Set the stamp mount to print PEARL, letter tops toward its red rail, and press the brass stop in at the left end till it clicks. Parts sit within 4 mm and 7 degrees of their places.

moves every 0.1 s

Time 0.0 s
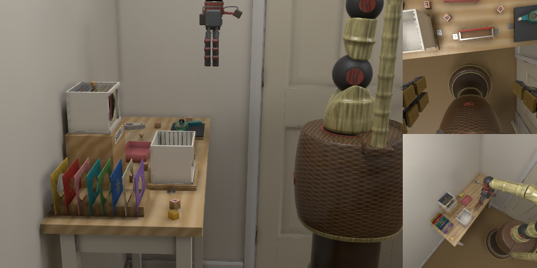C517 R510566674500600500510500599132e609463661

R501499501500500500488
R499502500500501500500
R496506499500503500476
R489515496500506500500
R481526493500509500464
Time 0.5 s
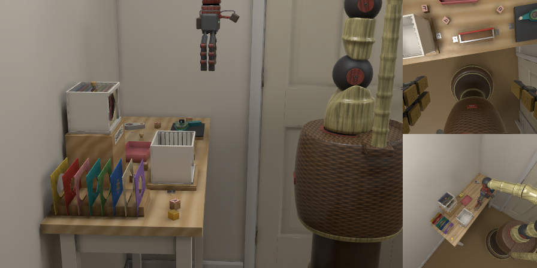C517 R506570673500600500516500599126e606463661

R474535490500512500500
R469539489500513501462
R467540488500514501500
R468540488500514501468
R468540488499514501500
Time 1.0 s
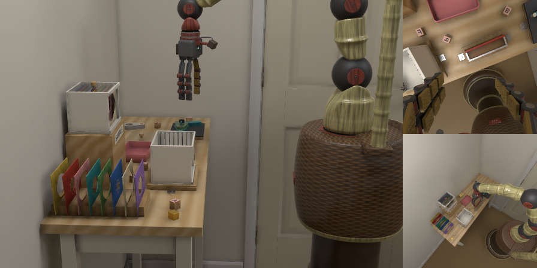C517 R490592666501600501540499592081e584470661

R467540488499514501474
R468540489500515501500
R470540489500515502481
R475540490500514502500
R479540492500514501484
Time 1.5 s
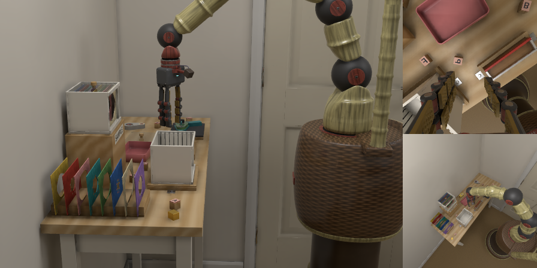C517 R474614660501600500562499578045e563483660

R482538494500514501500
R486536496500513501500
R491528497500510502500
R494518499499507502500
R498507500499504501500
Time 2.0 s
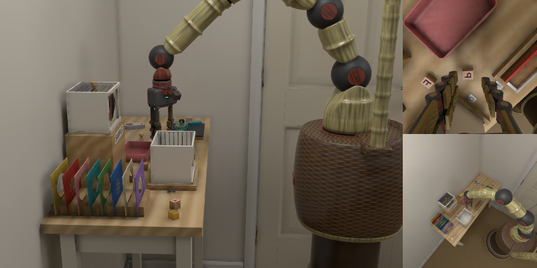C517 R468629657500600500575500566040e551493659

R500502501
hold
hold
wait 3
R502497502
R502496502
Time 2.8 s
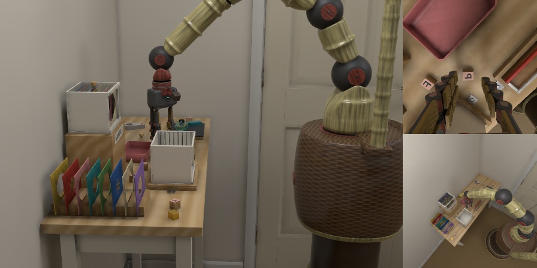C517 R468629658500600500576500565040e550494659

R502497501
hold
hold
R500505499
R499513498
R500520499
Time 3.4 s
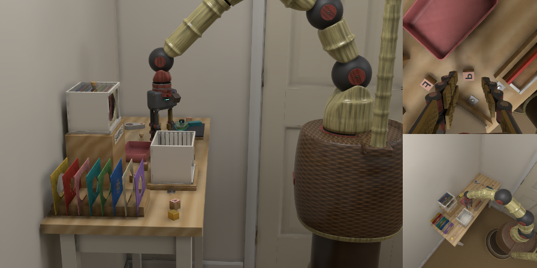C517 R467632657500600500576500565040e549495658

R500522500
R501520501
R501514501500500501477
R502508501
R502504501
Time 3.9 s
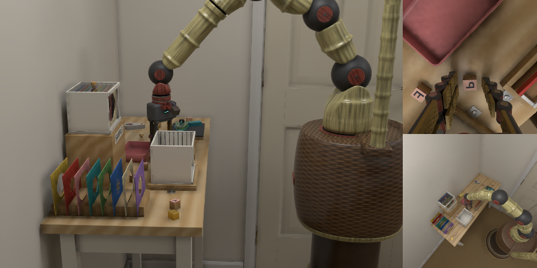C517 R467641657500600500576500565040e545500658

hold
hold
hold
hold
hold
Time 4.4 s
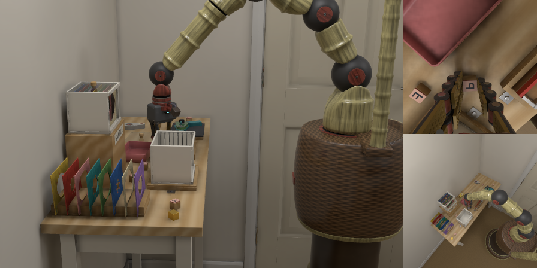C517 R467642657500600500576500565024e545500658

hold
R501491501500500500493
R501481501500500500504
R502465502500499500500
R505456506500496500500
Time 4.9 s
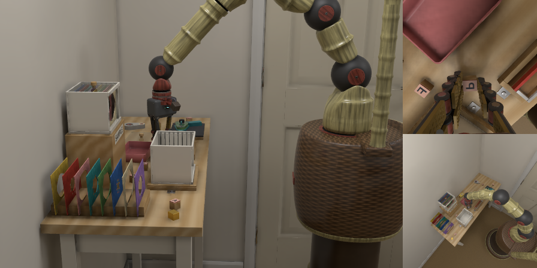C517 R467635657500600500575500566023e548496658

R508458513500490500500
R513471522500485499500
R517486530500481499500
R519495537500480499500
R522499539500480500500
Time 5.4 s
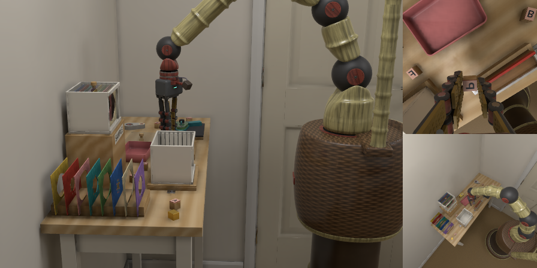C517 R474623669500600500555500583023e557488664

R523499539500480500500
R522497537500480500500
R520498534501480499500
R517499530501480500500
R514500525500480500500
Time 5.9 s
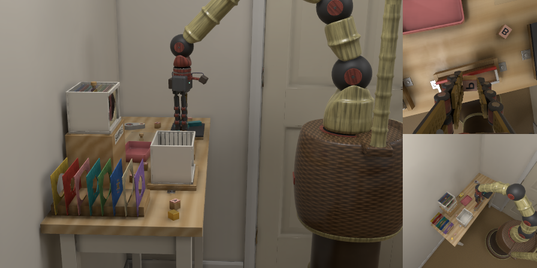C517 R484623688500600500522500598023e563485672

R512500519500480500500
R509500515500480500500
R507500511501484500500
R505499507501486500500
R503499502500475500500
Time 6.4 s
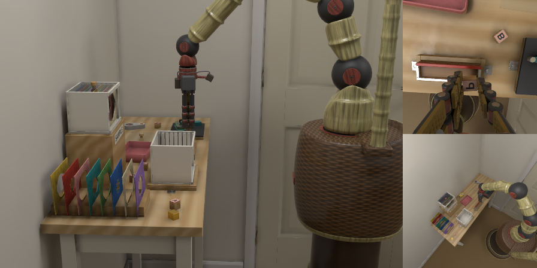C517 R488623695500600500490500600023e565484675

R501498500500461500500
R501498500500450500500
R501498500500445500500
R501499500499444500500
R501499500499445500500
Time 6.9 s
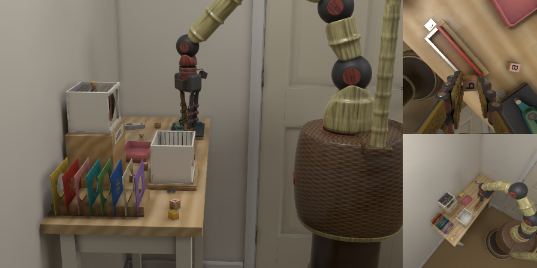C517 R488623695500600500418500557023e565485675

R501498500500451500500
R501498500500461500500
R501498500500478500500
R501499500500492500500
hold
